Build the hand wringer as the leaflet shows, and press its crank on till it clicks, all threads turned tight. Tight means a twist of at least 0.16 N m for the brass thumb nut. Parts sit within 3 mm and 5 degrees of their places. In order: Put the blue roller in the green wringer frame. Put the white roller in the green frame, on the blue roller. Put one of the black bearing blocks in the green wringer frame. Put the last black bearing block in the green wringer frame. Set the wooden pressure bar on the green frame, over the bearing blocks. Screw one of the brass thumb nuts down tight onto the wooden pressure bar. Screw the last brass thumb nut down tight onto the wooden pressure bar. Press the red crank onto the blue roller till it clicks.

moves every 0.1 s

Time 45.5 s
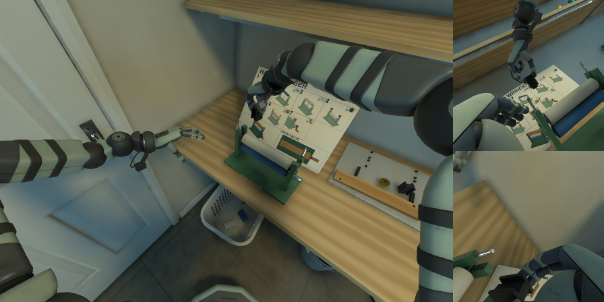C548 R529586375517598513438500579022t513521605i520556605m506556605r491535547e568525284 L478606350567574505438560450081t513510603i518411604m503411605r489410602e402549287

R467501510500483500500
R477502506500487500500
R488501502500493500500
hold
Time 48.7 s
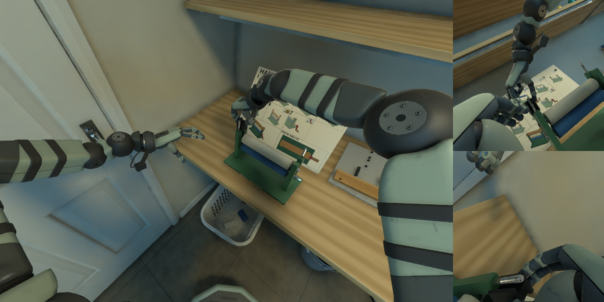C548 R520601378513598515426500568022t513521605i520556605m506556605r491535547e563535292 L478606350567574505438560450081t513510603i518411604m503411605r489410602e402549287

R501505498504500504500e512507504
R501505499503500504500
R501505499
R500505499t503523493r500501499
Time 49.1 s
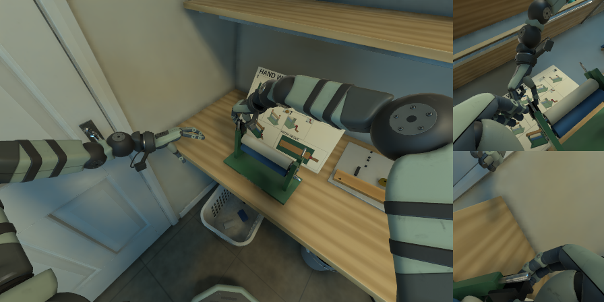C548 R520604378509598518426495568022t513521605i520556605m506556605r491535547e566537293 L477607350567574505438560450081t513510603i518411604m503411605r489410602e401549287

R500505499
R500505498
R500505499
R501504499
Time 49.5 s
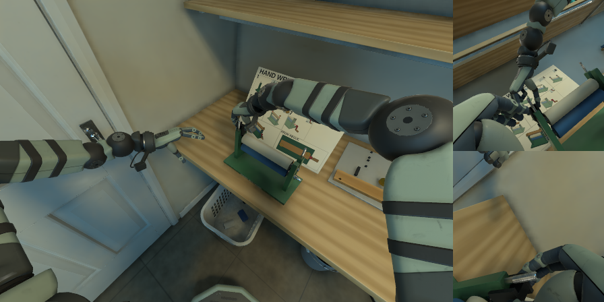C548 R520606378510598518426495568022t513521605i520555605m506556605r491536546e567538294 L477607350567574505438560450081t513510603i518411604m503411605r489410602e401549287

R501504499
hold
hold
hold
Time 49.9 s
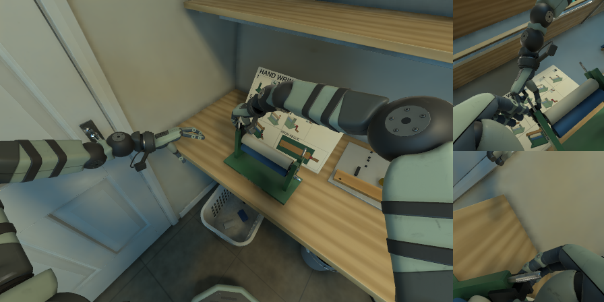C548 R520607378510598518426495567022t513521605i520555605m506556605r491536546e567539294 L477607350567574505438560450081t513510603i518411604m503411605r489410602e401549287

Rt502512497i499495499m499494498
Rt499500500i500499500m500499500
Rt500499500i500501500m500501500
hold
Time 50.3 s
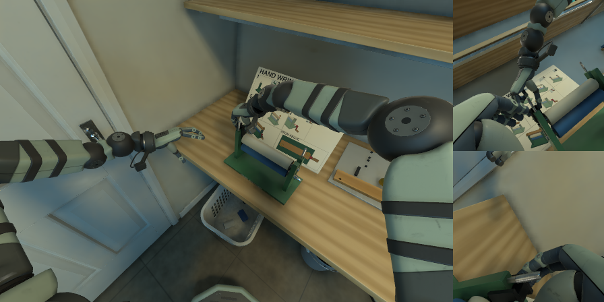C548 R520607378510598518426495567025t513519605i520557605m506557606r491536546e567539294 L478607350567574505438560450081t513510603i518411604m503411605r489410602e401549287

Rt501500500i500501500m500501500
Ri500501500m500501500
Rt500496500i500505500m500506500
Rt500492499i500508500m500508499r500499504
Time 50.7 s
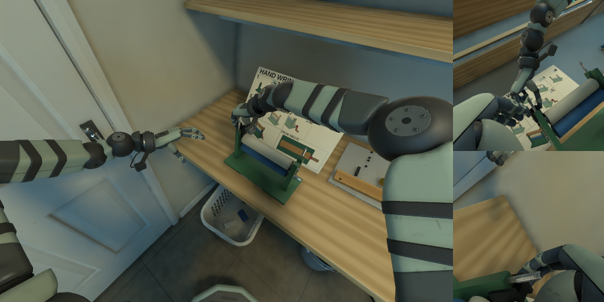C548 R520607378510598518426495567030t513517605i520560605m506560606r491536546e567539294 L478607350567574505438560450081t513510603i518411604m503411605r489410602e401549287

Rt500494499r500499505
Rt500497500m500504500r500500505
Rr500499505
hold
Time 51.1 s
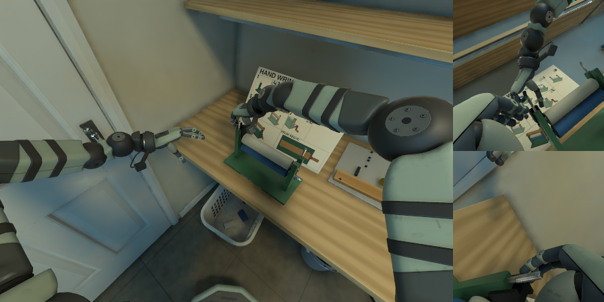C548 R520607378510598518426495567040t513512605i520565605m506566605r491535552e567539294 L478607350567574505438560450081t513510603i518411604m503411605r489410602e401549287

R501494498r500499503
R500485497r500499502
R500477496
R499473496
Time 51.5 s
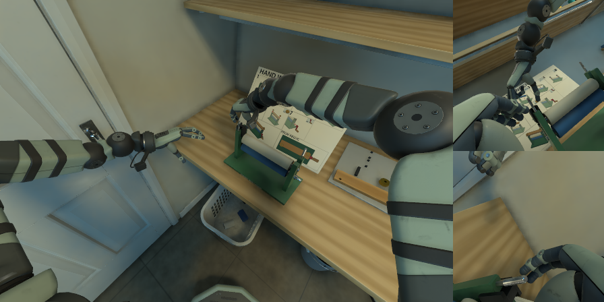C548 R519601377509598518426495567040t513513605i520565605m506566605r491534555e567536292 L478607350567574505438560450081t513510603i518411604m503411605r489410602e401549287

R500477496
R500488497
hold
hold
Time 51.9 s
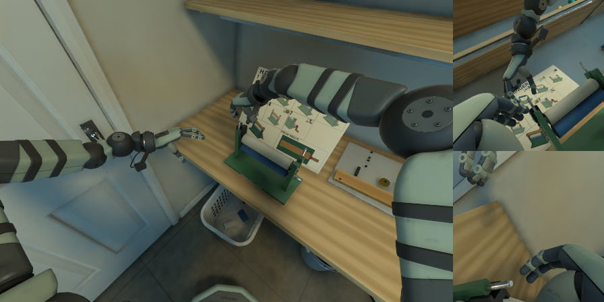C548 R519596377510598518426495568040t513513605i520565605m506566605r491534555e566533291 L478607350567574505438560450081t513510603i518411604m503411605r489410602e401549287

hold
R501499499t500498500i499504501m500501500r500500501
Rt500491501i499512502m499507501r500499511
Rt500483500i498518500m499516501r499506532
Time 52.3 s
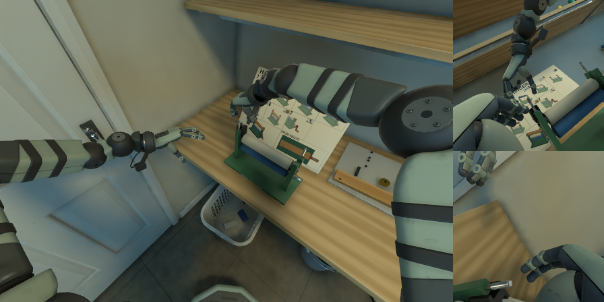C548 R519596377510598518426495568046t513510605i520570607m506567606r491533558e566533291 L478607350567574505438560450081t513510603i518411604m503411605r489410602e401549287

Rt500480499i498516499m498521500r498537545
Rt500485498i498513497m498517499r498552536
Ri499507498r499546516
Rr501525501
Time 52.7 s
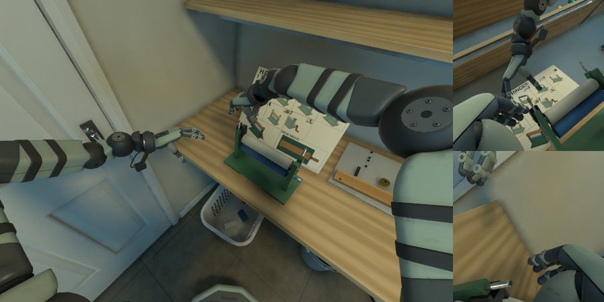C548 R519596377510598518426495567081t513490604i518589604m503589606r489581604e566533291 L478607350567574505438560450081t513510603i518411604m503411605r489410602e401549287

R501499498r500513498
hold
hold
hold
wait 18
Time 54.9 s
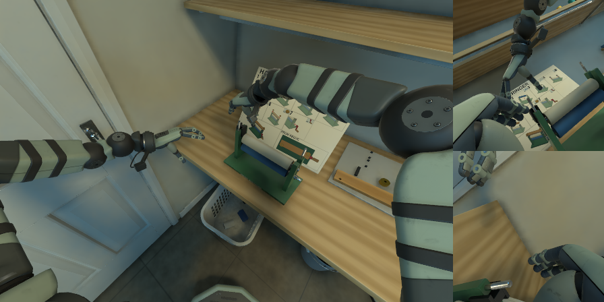C548 R519596377510598518426495567081t513490603i518589604m503589606r489590602e566533291 L478607350567574505438560450081t513510603i518411604m503411605r489410602e401549287

R517501496503500501500t500505501i500495501m500499500r500498500
R534503495505501502500t500509501i500492501m500495500r500495500
R551501499507501504500t500511501i500490501m500492500r500492500
R559498504509500504500t500511500i500490500m500490500r500490500
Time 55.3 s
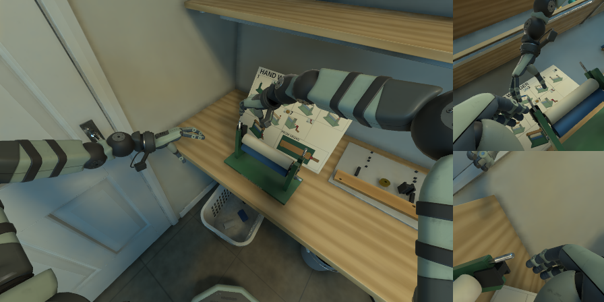C548 R528597376508597522427490568076t513496604i518583605m503587605r489587602e577532288 L478607350567574505438560450081t513510603i518411604m503411605r489410602e402549287

R564497508509499502500t500511500i500489500m500489500r500489500
R565498507508498501500t500511500i500489500m500489500r500489500
R565500502507497500500t500505500i500495500m500489500r500489500e538513487
R566503494506497499500t500505500i500495500m500495500r500495500e538514484
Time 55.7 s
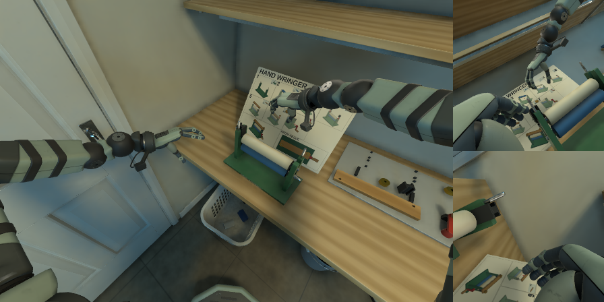C548 R557596379504593535426479564048t513510605i518569605m503572606r489572602e594536282 L477607350567574505438560450081t513510603i518411604m503411605r489410602e401549287

R566507486506497497500m500495500r500495500e536512480
R564509480505497497500t500505500i500497500m500500499e534511477
R561512476504496496500t499500500i500499500m500498500r500499500
R559514472503496496500t500503500i500497500m500498500r500499500
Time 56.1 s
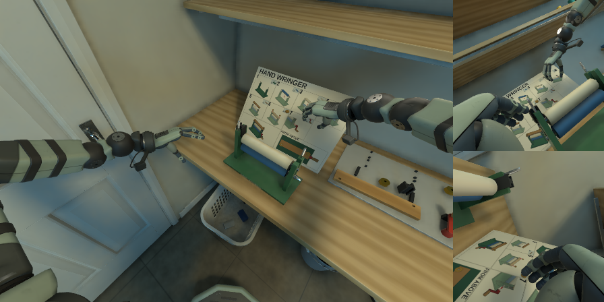C548 R584600373506590542422478558042t513513605i518566605m503569605r489568602e609540272 L477606350567574505438560450081t513510603i518411604m503411605r489410602e401549287

R556516470503496496500t500499500i500501500m500498500
R556516468503496495500i500501500
R554518466502496495500
R553518465501496495500
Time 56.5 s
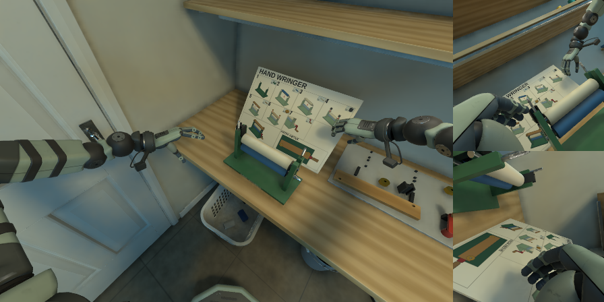C548 R607607360509588547417481552041t513513605i518567605m503567605r489567602e619544260 L477606350567574505438560450081t513510603i518411604m503411605r489410602e401549287

R553519465501496494500
R553519464501496494500
R552520464501496494500
R551520464501496494500e512517483
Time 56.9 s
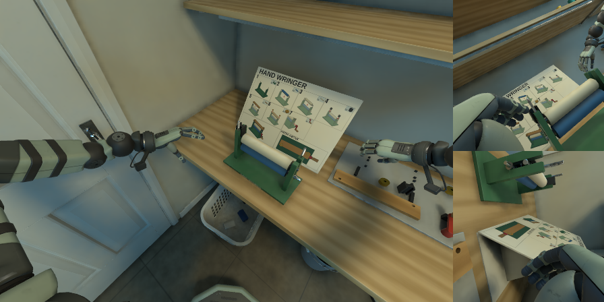C548 R629616345513586549413487547042t513512605i518567605m503567605r489567602e625549250 L477606350567574505438560450081t513510603i518411604m503411605r489410602e401549287

R552520465501496494500
R552520466500496494500
R549519470500496494500
R544517476500496494500
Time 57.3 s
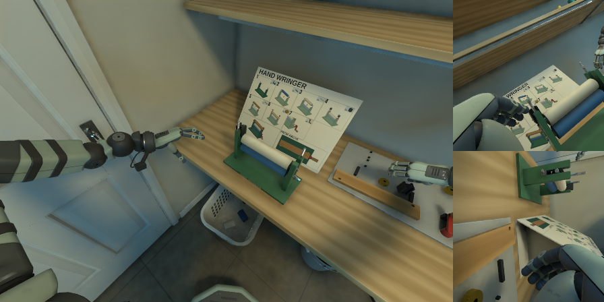C548 R651624332517585551409494541042t513512605i518567605m503567605r489567602e628557246 L477607350567574505438560450081t513510603i518411604m503411605r489410602e401549287

R536513484500496494500
R528509491500497495500
R515504496500498497500
hold
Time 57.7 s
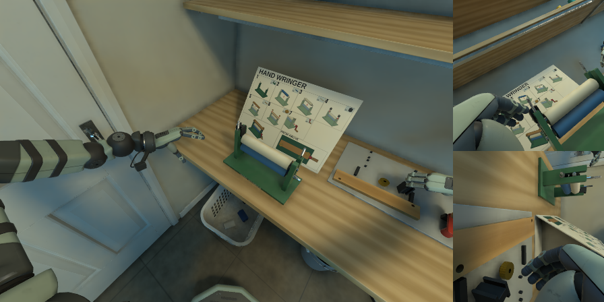C548 R664629327520584551407500537042t513512605i518567605m503567605r489567602e629565249 L477607350567574505438560450081t513510603i518411604m503411605r489410602e401549287

R499497500
R498498499
hold
R498500499
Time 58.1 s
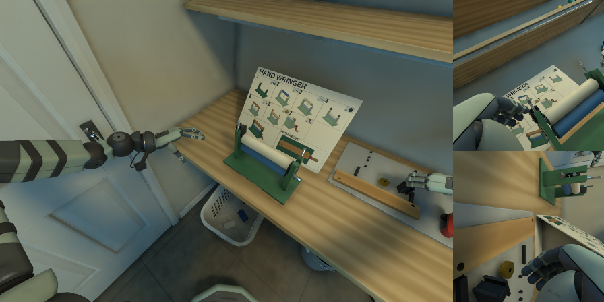C548 R664629327520583551407500537042t513512605i518567605m503567605r489567602e629566249 L477607350567574505438560450081t513510603i518411604m503411605r489410602e401549287

R499507502500499500500
R498516505501498499500
R499521506501498499500
R500521506
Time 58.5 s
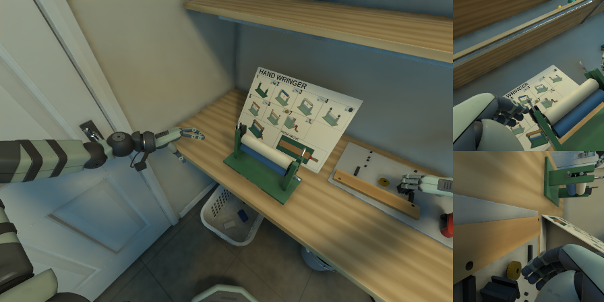C548 R664634329520583552406500535042t513512605i518567605m503567605r489567602e628571253 L477607350567574505438560450081t513510603i518411604m503411605r489410602e401549287

R500517504
R499512502
R499505500500500500500
hold
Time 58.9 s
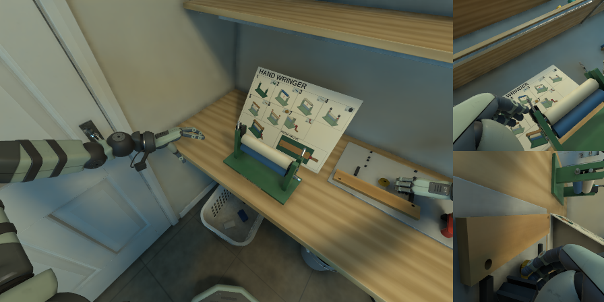C548 R664641331520583552406500535042t513512605i518567605m503567605r489567602e627578256 L477607350567574505438560450081t513510603i518411604m503411605r489410602e401549287

hold
hold
hold
R497498499
R496498499
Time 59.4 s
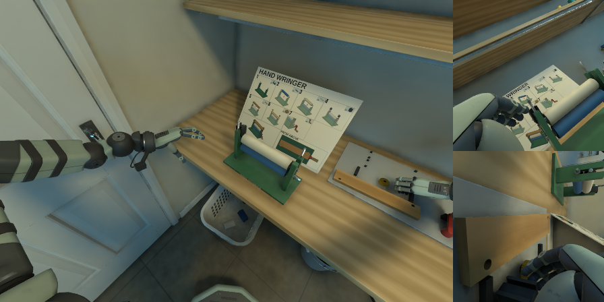C548 R664641331519583552406500535042t513512605i518567605m503567605r489567602e627578256 L477607350567574505438560450081t513510603i518411604m503411605r489410602e401549287

hold
hold
hold
R499499499500499500500t500502500i500498500m500498500r500498500
R500499499t500505500i500495500m500495500r500495500
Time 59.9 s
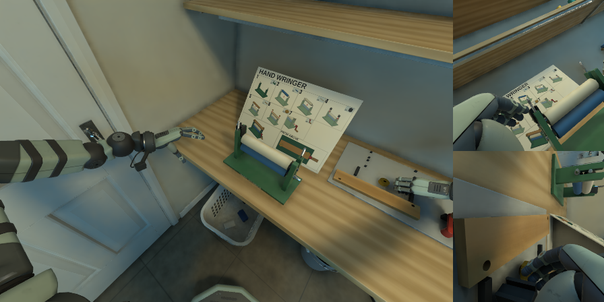C548 R664641331519583552406500534040t513513605i518566605m503566605r490566602e627578256 L477607350567574505438560450081t513510603i518411604m503411605r489410602e401549287

R500499499500499500500r500495500
R499499499t500505500i500495500m500495500r500495500
Rt500504500i500495500m500495500r500494500
Rt500504500i500495500m500495500r500494500
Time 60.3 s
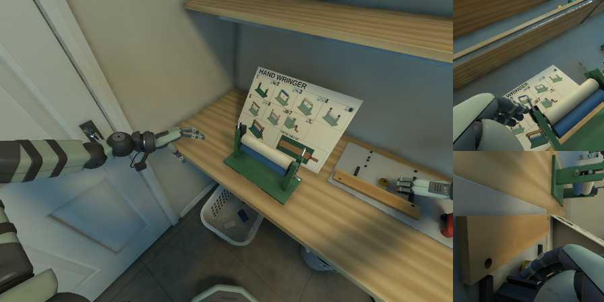C548 R664641331519583553406500533030t513518605i518560605m503560605r490561602e626579256 L477607350567574505438560450081t513510603i518411604m503411605r489410602e401549287

Rt500504500i500495500m500495500r500494500
Rt500504500i500495500m500495500r500494500
Rt499500500i500499500m500498500r500494500
Rt500509498i500496499m500499499r500498499
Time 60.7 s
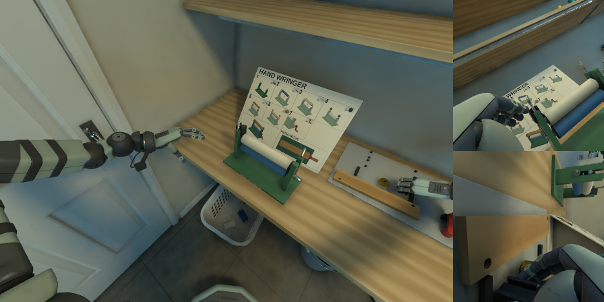C548 R664641331519583553406500533025t513519605i517557606m503556605r489554603e627579257 L477607350567574505438560450081t513510603i518411604m503411605r489410602e401549287

Rt501518495i500492497m500498498r500497499
R499497499t502524492i500489496m500496498r500497499
R499487499
R497476499i499487496m500494498
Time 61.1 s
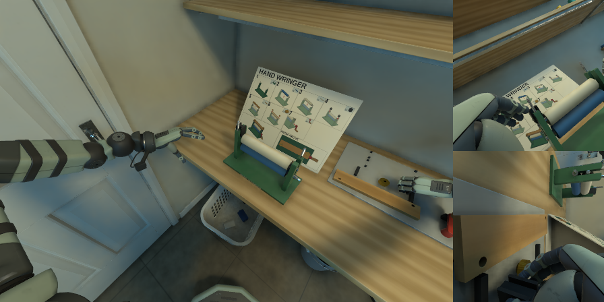C548 R664639331519583552406500533022t514522604i518557605m503556605r489554603e627577256 L477607350567574505438560450081t513510603i518411604m503411605r489410602e401549287

R492470502500502500500t500521493
R485469506499503500500r501496498
R473473511499504500500
R462478514499504499500
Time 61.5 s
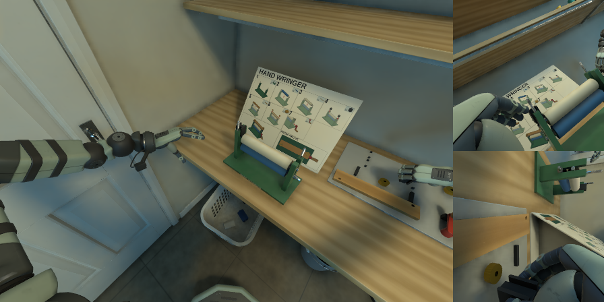C548 R656627335521584551407500538022t514522604i517557605m503556605r489554602e627563253 L477607350567574505438560450081t513510603i518411604m503411605r489410602e401549287

R454480515499505499500
R447479516499505499500t499521493r500498499
R441477514499505500500
R438475511499505500500
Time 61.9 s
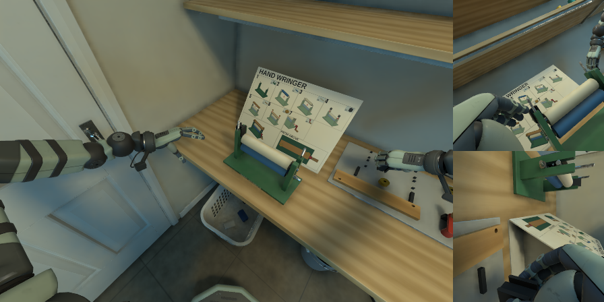C548 R638620341525584548410502544022t514522604i517557605m503556605r489554602e623545252 L477607350567574505438560450081t513510603i518411604m503411605r489410602e401549287

R437473508500505500500e484466497
R437471505500505499500e483469496
R438470501500505500500
R439469497499504500500
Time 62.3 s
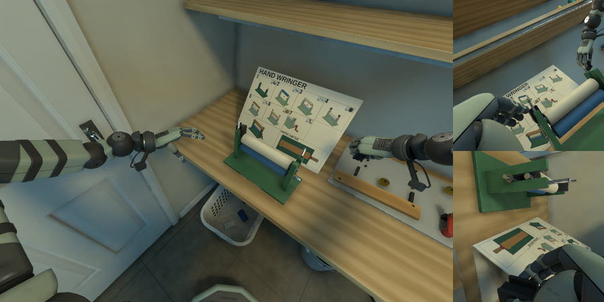C548 R612608344530584546414503551022t513522604i517557605m503556605r489555602e616531249 L477607350567574505438560450081t513510603i518411604m503411605r489410602e401549287

R440468494499504500500
R441467491500504500500e477473494
R442468488500505500500e477475492
R442469485500505499500e473475493
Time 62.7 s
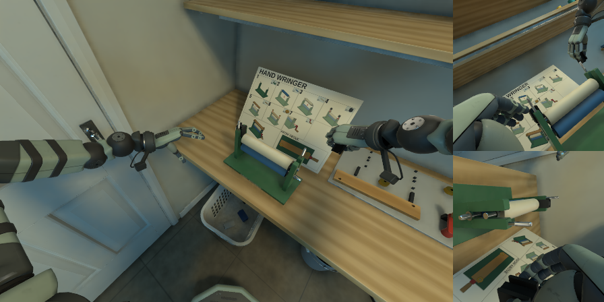C548 R585593340534584543418504557022t513522604i517557605m503556605r489555602e606519246 L477607350567574505438560450081t513510603i518411604m503411605r489410602e401549287

R443473485500504499500
R447482488500504500500
R454492493500504500500
R464503499501503500500
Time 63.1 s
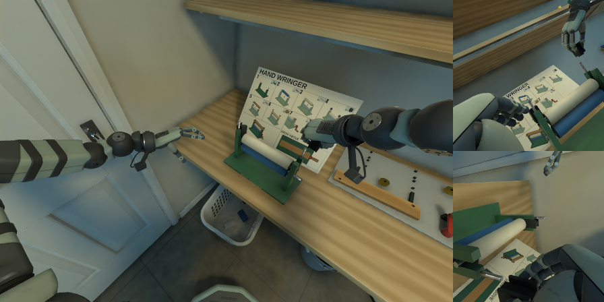C548 R564587337537583541422505562022t513522604i517557605m503556605r489555602e593510246 L478607350567574505438560450081t513510603i518411604m503411605r489410602e402549287

R476508502501502500500
R490506502t498521493
hold
hold
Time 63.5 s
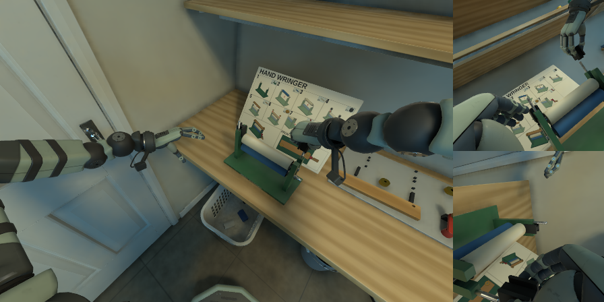C548 R560589337538583541422504563022t512522604i517556605m503556605r489555602e588508249 L478607350567574505438560450081t513510603i518411604m503411605r489410602e401549287

R501499498
hold
hold
R502500500
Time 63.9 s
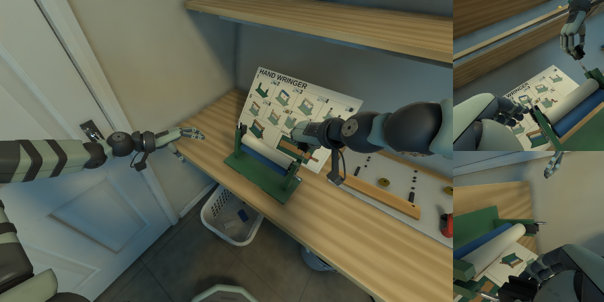C548 R560589338538583541422504563022t512522604i517556605m503556605r489555602e588509250 L477607350567574505438560450081t513510603i518411604m503411605r489410602e401549287

R503500499
hold
hold
hold
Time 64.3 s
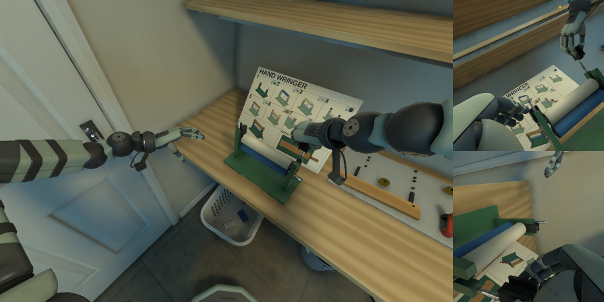C548 R560589338538583541422504563022t512522604i517556605m503556605r489555602e588509249 L477607350567574505438560450081t513510603i518411604m503411605r489410602e401549287

R500508499499500500500
R500517499
R501523499499501501500
R501522499499501501500
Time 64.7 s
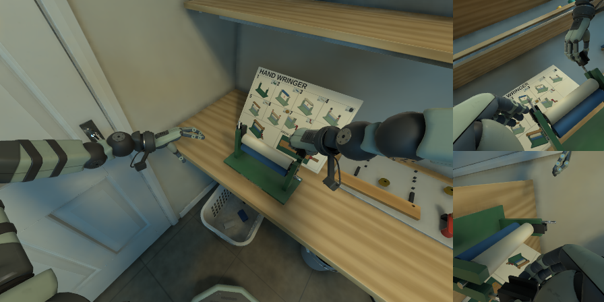C548 R560597338537584539423505563022t512522604i517556605m503556605r489555602e588510253 L477607350567574505438560450081t513510603i518411604m503411605r489410602e401549287

R501517499
R500512498t501521494m501494499r501497499
R500506498
hold
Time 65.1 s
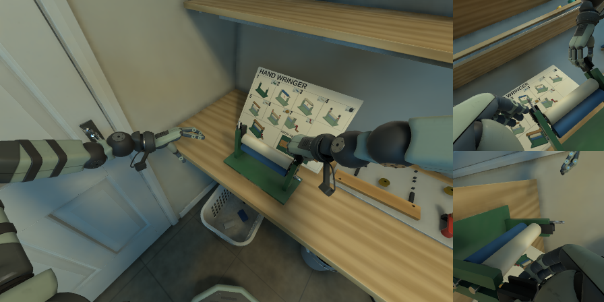C548 R560601337537584539423505563022t512521604i517556605m503556605r490555602e589512257 L477607350567574505438560450081t513510603i518411604m503411605r489410602e401549287

R501499499
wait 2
R501500499
R500501499501501500500
R500504499
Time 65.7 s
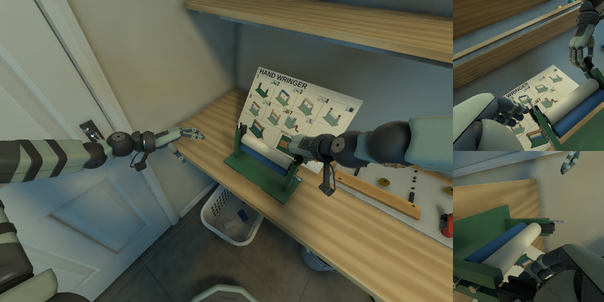C548 R560601337538584539423505564022t512521605i517556605m503556605r490555602e589512257 L477607350567574505438560450081t513510603i518411604m503411605r489410602e401549287

R500505499
R501506498
R501505498
R501505498498500498500
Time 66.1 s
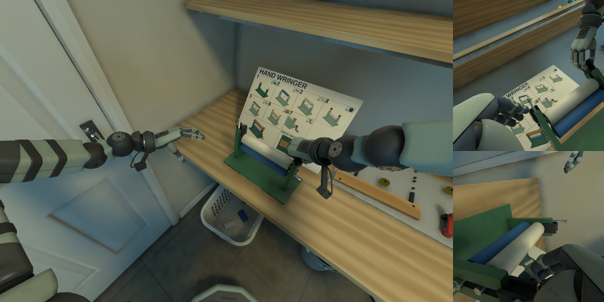C548 R560604337538584539423505564022t512521605i517556605m503556605r490555602e589513259 L477607350567574505438560450081t513510603i518411604m503411605r489410602e401549287

R501505498497500496500t501522493i500488497m500494498r500498500
R501506498497500497500
R501506498
R502506498
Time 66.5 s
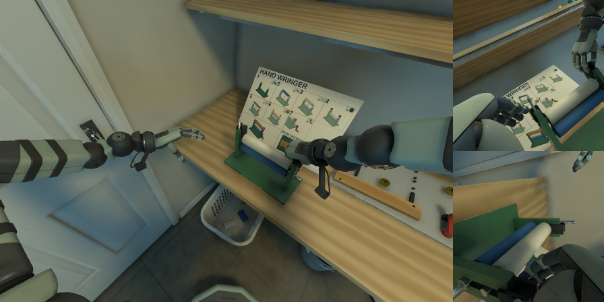C548 R561606337541584536424510564022t512522605i517557605m503556605r490556602e587513261 L478607350567574505438560450081t513510603i518411604m503411605r489410602e402549287

R502506498
R502505498
R502505498t501521493i500487496r500496499
R502505498
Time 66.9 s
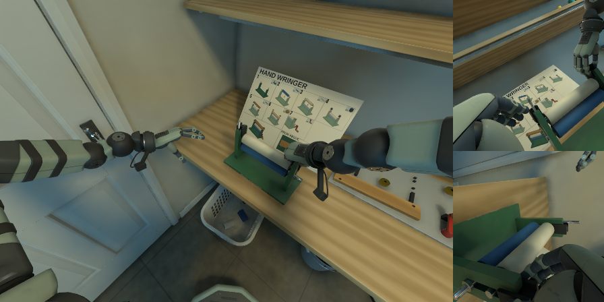C548 R561608337540584536423509564022t512522605i517557605m503556605r489556602e587513262 L478607350567574505438560450081t513510603i518411604m503411605r489410602e401549287

R502505498
hold
hold
hold
Rt501512497i500493498m500496499r500498500
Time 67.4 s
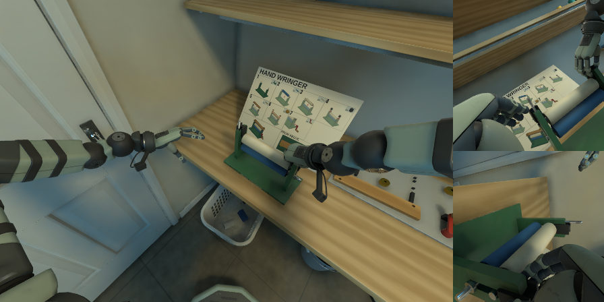C548 R561610337540584536423509564022t512522605i517557605m503556605r489555602e587514263 L478607350567574505438560450081t513510603i518411604m503411605r489410602e401549287

R502499498t500501500i500499500m500499500r500499500
Rt500499500i500501500m500501500r500501500
hold
Rt499500500i500501500m500501500r500502500
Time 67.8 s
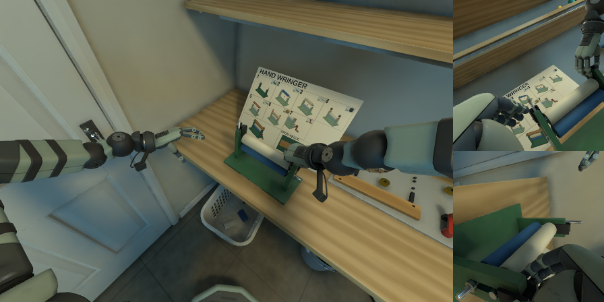C548 R561609337541584536423509564026t513520605i517559606m503558605r489556603e587514263 L477607350567574505438560450081t513510603i518411604m503411605r489410602e401549287

R501498499t500499500m500501500r500502500
R499489497t500496500i500504500m500505500r500505500
R496480495500501500500t500493499i500508499m500509499r500508500
R495475495501504501500t500491499i500510499m500510499r500511500
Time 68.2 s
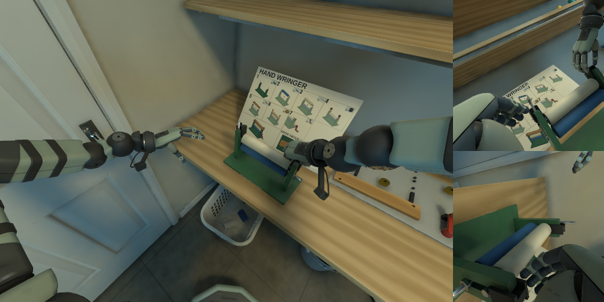C548 R559604336541584536424510565036t513516605i517564605m503564605r489563603e585512260 L477607350567574505438560450081t513510603i518411604m503411605r489410602e401549287

R498476498501507504500t500489500i500511500m500510500r500511500
R507482507501512506500t500489500i500510500m500510500r500511499
R518490517501516509500t500489500i500510500m500510500r501511499
R531500524501520511500i500506500e513511512
